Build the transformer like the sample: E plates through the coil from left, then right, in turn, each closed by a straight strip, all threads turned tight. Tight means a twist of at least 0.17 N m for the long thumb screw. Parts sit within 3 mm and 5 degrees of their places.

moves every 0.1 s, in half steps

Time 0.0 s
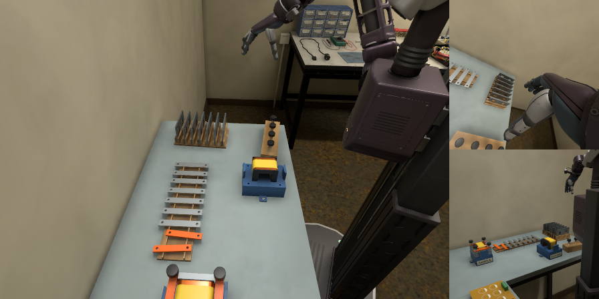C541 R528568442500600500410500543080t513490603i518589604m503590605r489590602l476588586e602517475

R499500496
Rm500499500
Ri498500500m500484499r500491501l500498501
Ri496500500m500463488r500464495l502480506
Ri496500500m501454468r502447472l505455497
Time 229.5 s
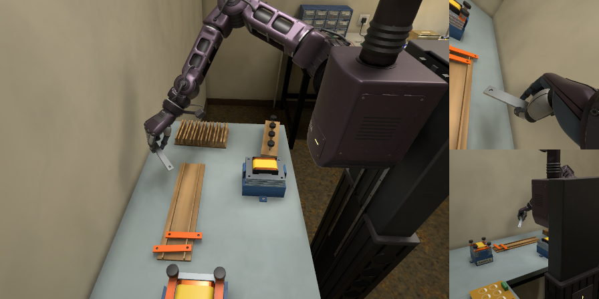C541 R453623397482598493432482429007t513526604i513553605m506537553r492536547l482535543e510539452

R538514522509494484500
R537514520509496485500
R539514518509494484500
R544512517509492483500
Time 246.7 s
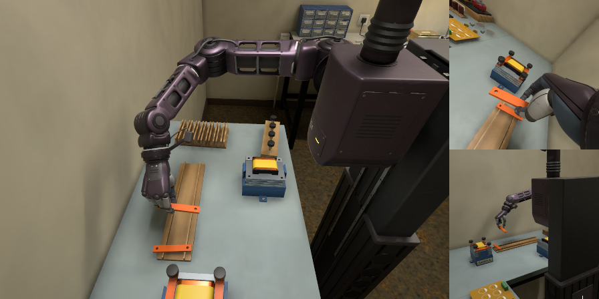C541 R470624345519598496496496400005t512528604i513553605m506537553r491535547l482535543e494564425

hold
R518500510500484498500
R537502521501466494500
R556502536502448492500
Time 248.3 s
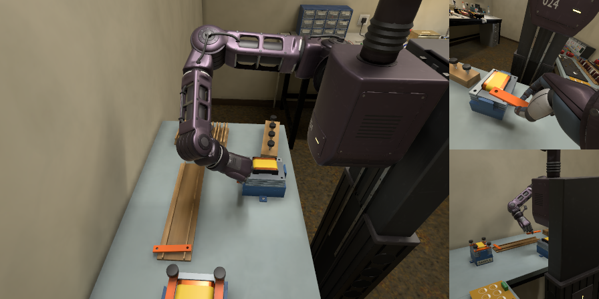C541 R515628376509591541599497484005t513528604i513553605m506537553r491536547l482535543e492554414

R531546518504480499500
R515536509
hold
hold
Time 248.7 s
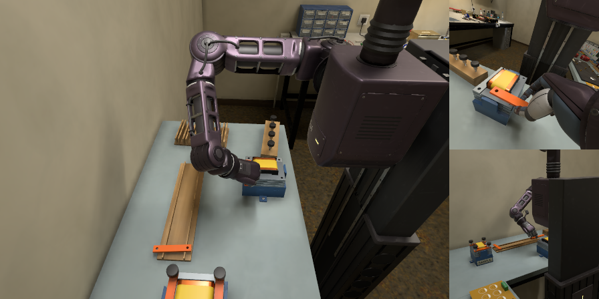C541 R519634379506590543600497493005t514528604i513553605m506537553r491536547l482535543e492558411

R502498498
hold
hold
hold
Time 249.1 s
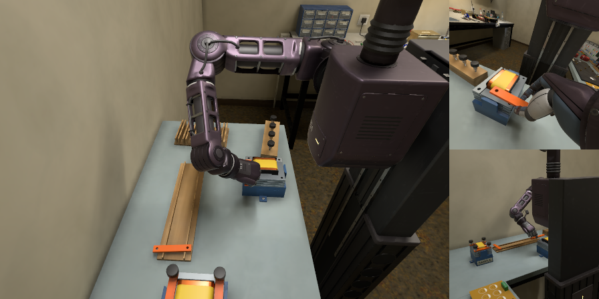C541 R519634379506590543600497493005t514528604i513553605m506537553r491536547l482535543e492557411

R505510503500494500500
R511522506500490500500t500514495
R513528507500490500500
R509524504500494500500t501511496i502490497
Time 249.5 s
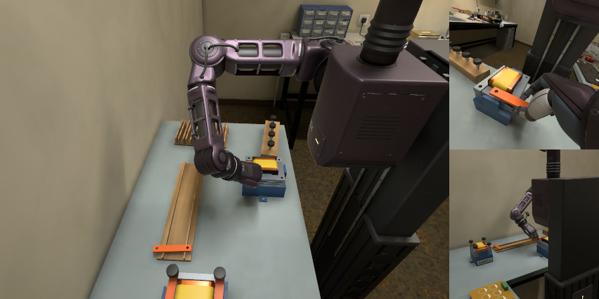C541 R520638380504590543600497498005t513528604i513553605m506537553r491536547l482535543e492560410

R508516502500496500500t501504499i500496499
Rt501499500i500501500
Rt501497500i500503500
R500500498t501495500i500505500
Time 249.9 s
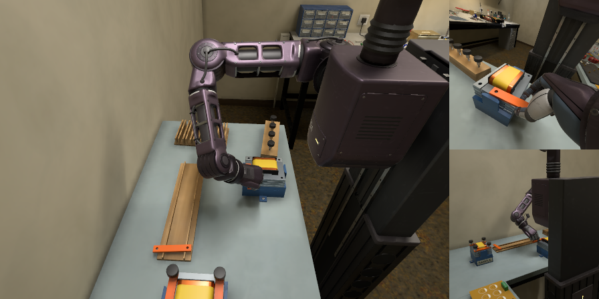C541 R521640380503590543600497500008t513525604i513555605m506537553r491536547l482535543e492562410

Rt500493500i500506500m500499504r500500503l500500502
Ri500502500m500499506r500499503l500499503
Rt499498500m500499506r500498506l500498505
Rm500500505r500500504l500499503
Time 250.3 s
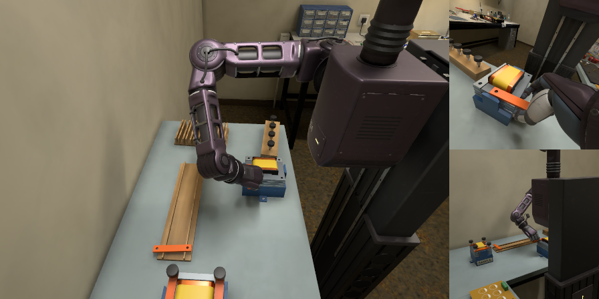C541 R521640380503590543600497500015t513519604i513559605m506536559r491534551l482533546e492562410

Rr500500503l500500503
Rr500500502
Rm500501501r500499502
R502498498l501500501
R502486498r500500501
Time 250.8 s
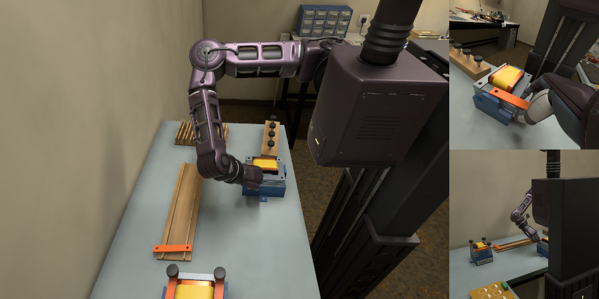C541 R521640380503590543600497500015t513520605i513559605m506537562r492534555l482533549e492562410

R501476496
R494474476e498482487
R488482457l500499501e501490465
R481492443
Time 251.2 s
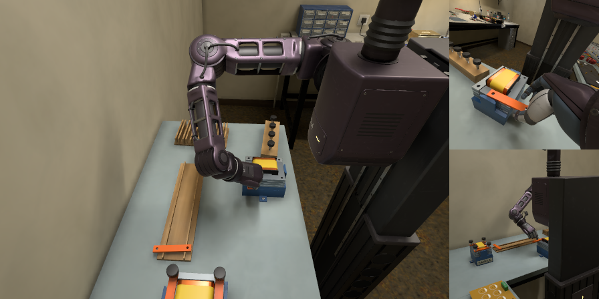C541 R519635377503590543600497500015t513520605i513559605m506537562r492534555l482533550e492559407

R476502444500500500500
R480508455
R489522471
R498522491e501526494
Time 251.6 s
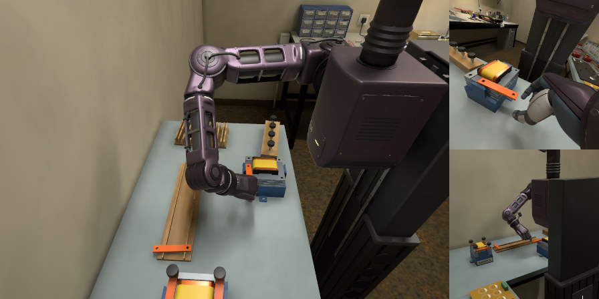C541 R516637368503590543600497499015t513520605i513559605m506537562r492534555l482532550e492563400

R500518510e500522510
R502510531e499508528
R504506544e498488532
R504500540e498482530
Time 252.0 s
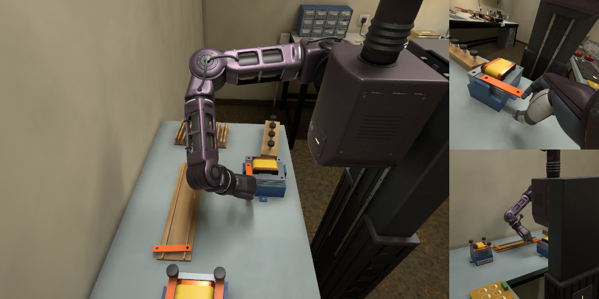C541 R516640372503590543600497500015t513520605i513559605m506537562r492534555l482532550e492564404

R504498529e499488524
R503498527e500492522
R502500531
R501500525
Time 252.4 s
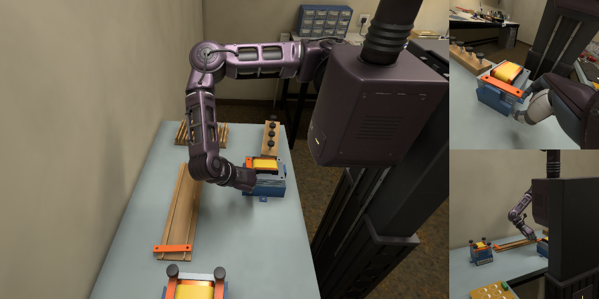C541 R516640379503590543600497500015t513520605i513559605m506537562r492534555l482532550e492562409

R503498517
hold
R502498498
R501488486i500501500
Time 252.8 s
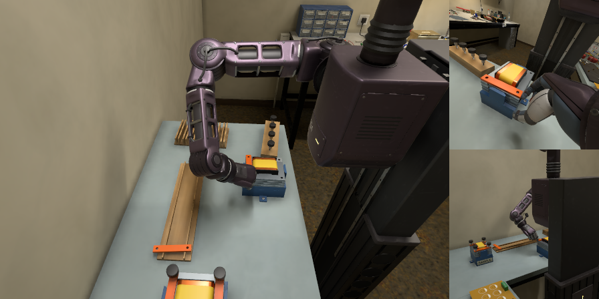C541 R516640381503590543600497500015t513520605i513559605m506537562r492534555l482532550e492562411

R497476473
R492456468e500468480
R489442473e502450482
R489444486e503448495
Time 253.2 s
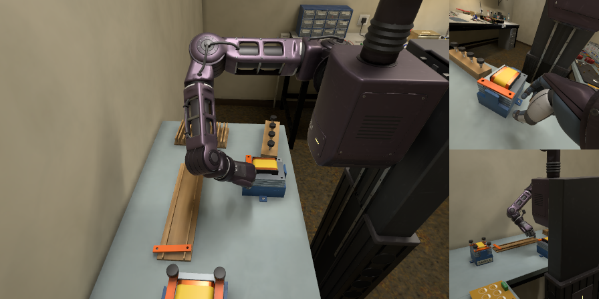C541 R514632376503590543600497500016t513520605i513559605m506537562r492534555l482532550e492556408

R491456494e504458499
R494476499
R498490500
hold
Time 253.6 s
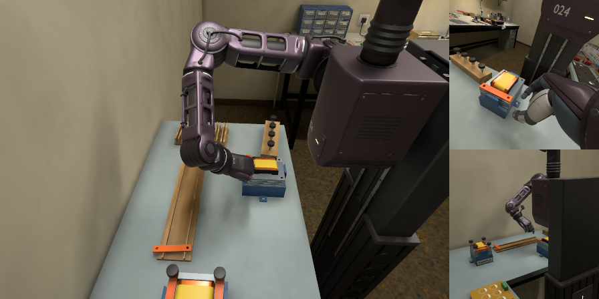C541 R513626376503590543600497500016t513520605i513559605m506537562r492534555l482532550e492551407

hold
R488504487494514501500t500499500
R475508473487530502500
R459512459481546502500
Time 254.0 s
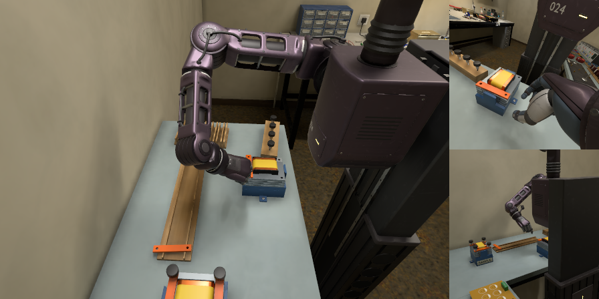C541 R511627373506592539600497491016t513519604i513559605m506537562r492534555l482532550e492552409

R452516454478556506500e500520533
R449516449476560508500e501524537
R447516447477562512500e503536545
R447518447477562514500e504532542
